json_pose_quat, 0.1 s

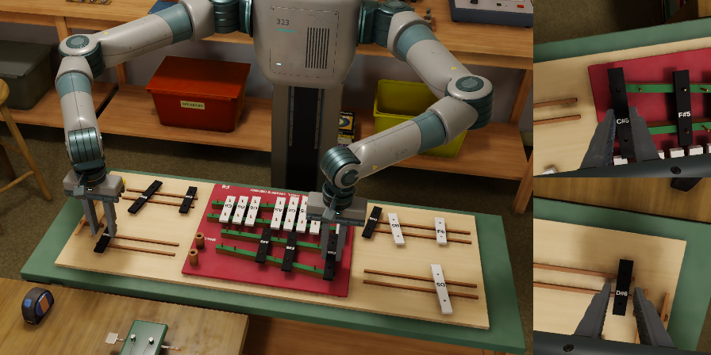R 683 -414 872, 0 0 -100, -1 -100 0, 35. L 676 150 889, 0 0 -100, 0 -100 0, 21. Base. Camera 1650 160 1909, -76 -13 -64, -18 98 1
{"right": {"position": [0.683, -0.414, 0.872], "rotation": [0.001, 1.000, -0.003, 0.000], "gripper": 0.035}, "left": {"position": [0.676, 0.150, 0.889], "rotation": [0.001, 1.000, 0.000, 0.000], "gripper": 0.021}, "base": [0.000, 0.000, 0.000]}

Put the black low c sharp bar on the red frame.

{"right": {"position": [0.683, -0.415, 0.858]}, "left": {"position": [0.676, 0.149, 0.880], "rotation": [-0.003, 1.000, 0.003, 0.001], "gripper": 0.000}}
